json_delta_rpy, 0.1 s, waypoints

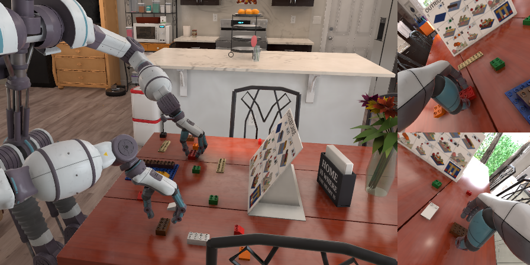R 563 -136 827, 0 0 -100, 99 12 0, 58, tips 21 19 153, 34 97 155, 9 97 154. L 503 394 799, 0 0 -100, -99 -12 0, 25, tips 21 -35 153, 34 -80 155, 9 -81 154. Base. Camera 905 -961 1452, -25 90 -36, 96 27 1

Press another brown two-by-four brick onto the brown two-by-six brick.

{"right": {"position": {"x": 0.2, "y": -0.2, "z": 0.4}, "grip": 0.48, "thumb": {"thumb_x": 0.1, "thumb_y": 1.2, "thumb_z": 0.1}, "index": {"index_x": 0.0, "index_y": -0.7, "index_z": -0.4}, "middle": {"middle_x": 0.0, "middle_y": -0.7, "middle_z": -0.2}}, "left": {"position": {"x": 0.1, "y": 0.0, "z": 0.1}, "rotation": {"roll": 0.3, "pitch": 0.0, "yaw": -0.6}, "grip": 0.09, "thumb": {"thumb_x": 4.0, "thumb_y": -35.6, "thumb_z": -12.9}, "index": {"index_x": -2.8, "index_y": 19.7, "index_z": -6.0}, "middle": {"middle_x": -1.2, "middle_y": 17.9, "middle_z": -6.9}}, "base": {"forward": 0.2, "left": 0.7, "turn_left": 0.0}}
